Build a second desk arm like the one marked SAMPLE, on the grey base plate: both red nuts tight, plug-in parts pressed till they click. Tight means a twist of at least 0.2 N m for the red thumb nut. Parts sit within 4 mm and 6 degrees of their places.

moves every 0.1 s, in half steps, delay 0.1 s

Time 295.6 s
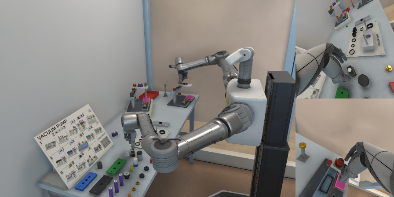C521 R567660752498600502546499589016t516528622i518573623m507547580r489543571e637597689 L468682539500600500521500402048t513481634i526416635m507417635r489457572e510630435

R450498502500484500500i500501500e462502503
R471496472502484501500
R516496460502484501500
R553494469502486501500 L505496496
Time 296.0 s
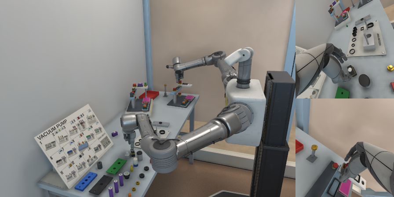C521 R559661754499600501535499594016t516528622i518573624m507547580r489543571e632598689 L467683539501600500521499402048t513481634i526416635m506417635r489457572e509630435

R554496499500486500500
R532496524499484502500i500494499
R484498533499484502500
R449500521500486500500i500499500
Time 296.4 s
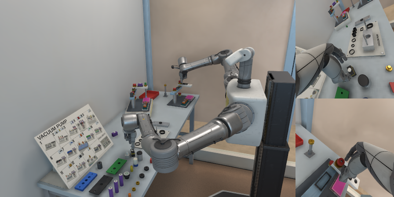C521 R567660753498600501524499597016t516528622i518574624m507547580r489543571e643596688 L468682539500600500521500402048t513481634i526416635m507417635r489457572e510630435

R449498489500486500500
R478498465500484500500
R525496464502484501500
R557496481502484501500
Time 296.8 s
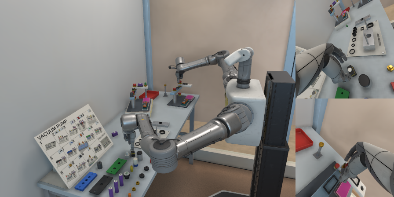C521 R559661753498600500513500599016t516528622i518573624m507547580r489543571e639597689 L468683539501600500521499402048t513481634i526416635m507417635r489457572e509630435

R554498510500486500500
R524496532500484500500
R478496528500484500500
R444500507500486500500
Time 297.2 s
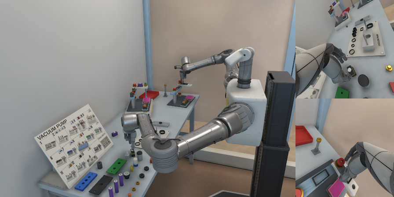C521 R567660754498600501501499600016t516528622i518573624m507547580r489543571e647595687 L468682539500600500521500402048t513481634i526416635m507417635r489457572e510630435

R453498480500486500500
R486498461500484500500
R532496471502484501500
R561494493501484503500
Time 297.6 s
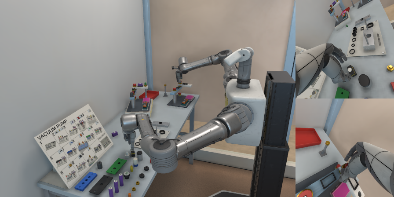C521 R559661752498600500490500600016t516528622i518573624m507547580r489543571e644596687 L468683539501600500521499402048t513481634i526416635m507417635r489457572e509630435

R548496521499486502500
R516498536500486500500
R470498523500484500500
R442498499500484500500
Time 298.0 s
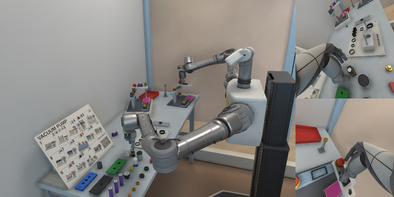C521 R567660755497600500479499598016t516528622i518573624m507547580r489543571e651594686 L468682539500600500521500402048t513481634i526416635m507417635r489457572e510630435

R453496487
Rt501505499
R499498497t501504499
R504496498t500501500
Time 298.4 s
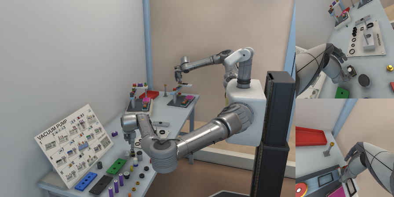C521 R558661755498600500472499596017t516528622i518573624m507547580r489543571e646596687 L468683539501600500521500402048t513481634i526416635m506417635r489457572e509630435

hold
hold
L499500497
L499500494
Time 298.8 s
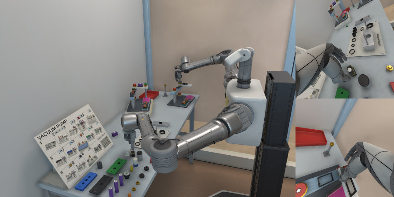C521 R558660755498600500472499596016t516528622i518573624m507547580r489543571e646596687 L468683539500600500521500402048t513481634i526416635m507417635r489457572e510630435

hold
hold
hold
R508498479
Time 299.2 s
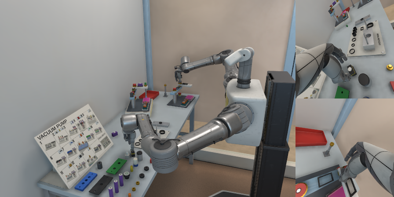C521 R559660755497600500472499596016t516528622i518573624m507547580r489543571e646596687 L468683539501600500521500402048t513481634i526416635m507417635r489457572e510630435

R517498461
R540496474
R555496504
R543498530
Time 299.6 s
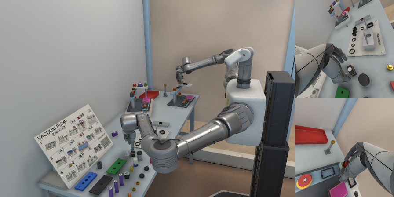C521 R562660751497600501472499596017t516528622i518577625m507547580r489543571e651594686 L468683539501600500521500402048t513481634i526416635m507417635r489457572e510630435

R511498537i500493498
R467498519
R444500490i500499500
R459496464t500501500i500501500
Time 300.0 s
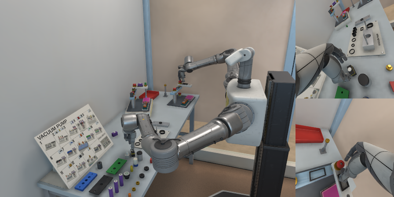C521 R565661757497600500472500596017t516527622i518573623m507547580r489543571e649595686 L468683539500600500521500402048t513481634i526416635m507417635r489457572e510630435

R494498459
R538498477
R560496505
R543498530
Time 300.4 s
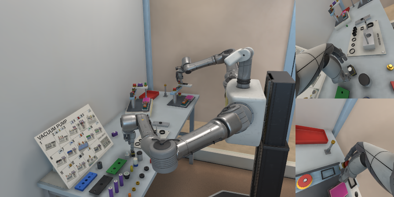C521 R562661751497600500472499596017t516528622i518576624m507547580r489543571e650594686 L467683539501600500521500402048t513481634i526416635m507417635r489457572e510630435

R509498536i500493499
R466498518
R444498490i500499500e452508513
R461496465
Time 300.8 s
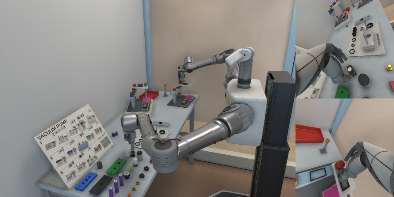C521 R564661756497600500472500596017t516527623i518573624m507547580r489543571e649595686 L468683539500600500521500402048t513481634i526416635m507417635r489457572e510630435

R494494459
R539498479
R560496505
R544498531
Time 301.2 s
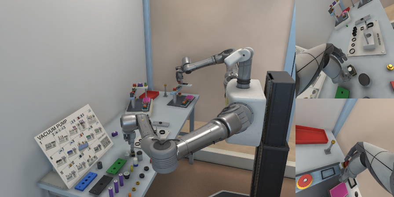C521 R561661751497600500472499596017t516528622i518575624m507547580r489543571e650594686 L467683539501600500521500402048t513481634i526416635m507417635r489457572e510630435

R509498536
R464496516
R442498489
R461496465
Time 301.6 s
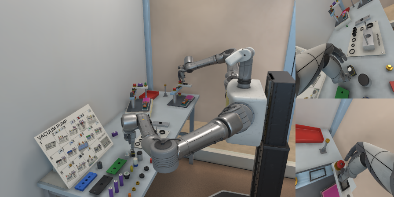C521 R564661757498600500472500596017t516527623i518573624m507547580r489543571e649594686 L468683539500600500521500402048t513481634i526416635m506417635r489457572e510630435

R497496459t501505499
R539496479
R560496505t500501500
R544498531
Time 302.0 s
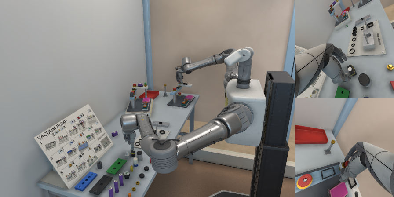C521 R561661751497600500472499596017t516529622i518576624m507547580r489543571e650594686 L467683539501600500521500402048t513481634i526416635m507417635r489457572e510630435

R511498537t500499500i500493498
R466498518
R442500489i500499500
R461496465i500501501
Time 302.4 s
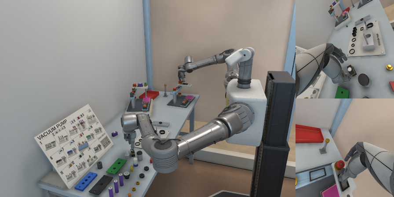C521 R565661757497600500472500596017t516527622i518573623m507547580r489543571e649595686 L468683539500600500521500402048t513481634i526416635m507417635r489457572e510630435

R497496459t501505500
R539496479
R558496504t500501500
R543498530
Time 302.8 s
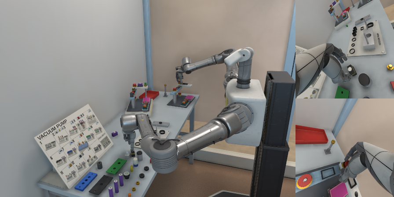C521 R562661751497600500472499596017t516528622i518576625m507547580r489543571e650594686 L467683539501600500521500402048t513481634i526416635m507417635r489457572e510630435

R509498536i500493498
R466498518
R444500490i500499500
R461496465
